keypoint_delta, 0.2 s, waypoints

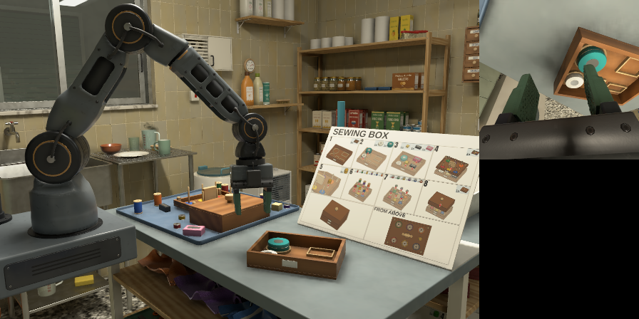R 25 280 948, 2 99 -12, 99 -1 12, 58. Base. Camera 381, 0 17 99, 100 2 0

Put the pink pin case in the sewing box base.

R456496526486501516503502500 B501500500
